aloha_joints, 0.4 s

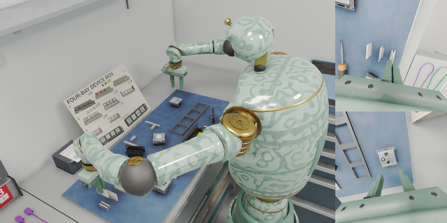R joints 95 41 -89 70 -127 106 -93, 600 -315 117, 0 -1 -100, 100 -2 0, 44. L joints 114 67 -117 92 122 -89 48, 496 436 106, 1 -1 -100, 1 100 -1, 2. Torso joints 282. Base. Camera -121 884 904, 46 -69 -56, -86 -51 -8
[1.984, 1.169, -2.046, 1.599, 2.128, -1.562, 0.841, 0.02, 1.661, 0.721, -1.551, 1.222, -2.210, 1.845, -1.632, 0.40, 0.282, 0.000, 0.000, 0.000]

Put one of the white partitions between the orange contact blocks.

[2.065, 1.152, -2.066, 1.886, 2.115, -1.596, 1.152, 0.00, 1.659, 0.720, -1.551, 1.220, -2.210, 1.843, -1.632, 0.40, 0.283, 0.000, 0.000, 0.000]
